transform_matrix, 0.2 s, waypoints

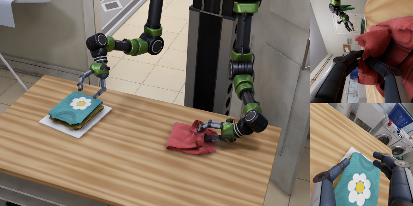R 600 -269 150, 86 6 -50, 38 -74 56, 54, tips 0 -36 145, 12 35 146, -12 35 147. L 486 235 71, 31 -95 -6, 2 7 -100, 0, tips 0 15 142, 12 0 146, -12 0 145. Base. Camera 1895 840 1293, -70 -41 -58, -52 86 1
right matrix: 0.334 0.380 0.862 0.600 0.675 -0.735 0.063 -0.269 0.658 0.561 -0.502 0.150; gripper: 0.054; thumb: 0.000 -0.036 0.145; index: 0.012 0.035 0.146; middle: -0.012 0.035 0.147
left matrix: -0.952 0.022 0.307 0.486 -0.305 0.069 -0.950 0.235 -0.042 -0.997 -0.059 0.071; gripper: 0.000; thumb: 0.000 0.015 0.142; index: 0.012 0.000 0.146; middle: -0.012 0.000 0.145
base: 0.000 0.000 0.000

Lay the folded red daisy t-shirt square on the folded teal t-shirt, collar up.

right matrix: 0.333 0.380 0.863 0.600 0.675 -0.735 0.063 -0.270 0.659 0.561 -0.502 0.150; gripper: 0.055; index: 0.012 0.036 0.146; middle: -0.012 0.035 0.146
left matrix: -0.952 0.028 0.306 0.486 -0.304 0.044 -0.951 0.234 -0.040 -0.999 -0.034 0.069; thumb: 0.000 -0.010 0.129; index: 0.012 0.022 0.132; middle: -0.012 0.020 0.133
